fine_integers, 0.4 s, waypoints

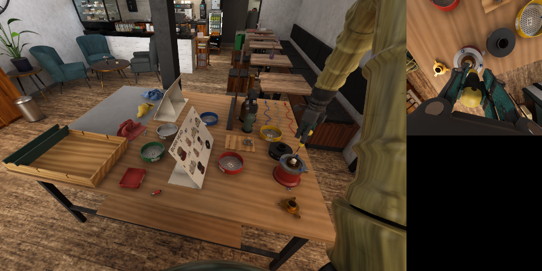R 606 -664 295, 0 -1 -100, 40 -92 1, 31. Base. Head -16 40. Camera 131 -24 818, 74 -21 -64, -27 -96 0
60587,-66422,29455,30635,6368,-87,3111,0,0,0,-2779,6978

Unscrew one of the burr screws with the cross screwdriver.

60449,-66175,29255,24638,19393,-32,32,7,3,2,-2766,6975
